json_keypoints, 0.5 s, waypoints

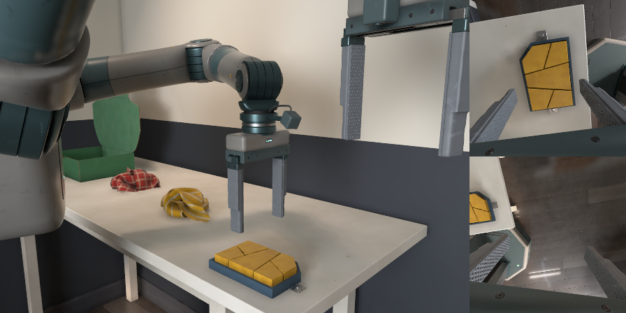R 469 -404 1104, 0 0 -100, 0 -100 0, 128. L 466 -102 913, 0 0 -100, -95 -30 0, 106. Base. Camera 101 -718 1164, 45 88 -18, 89 -46 -1
{"right": {"points": [469.6, -404.3, 1224.2, 469.4, -330.0, 1104.3, 469.4, -478.0, 1104.0]}, "left": {"points": [465.9, -102.1, 1032.5, 406.0, -121.4, 912.3, 526.5, -83.1, 912.7]}, "base": [0.0, 0.0, 0.000]}

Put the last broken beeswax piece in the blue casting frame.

{"right": {"points": [469.8, -404.3, 1224.1, 469.5, -330.0, 1104.3, 469.5, -478.0, 1104.0]}, "left": {"points": [466.2, -102.9, 1081.4, 395.9, -125.3, 961.3, 536.8, -80.2, 961.6]}, "base": [0.0, -0.1, 0.000]}
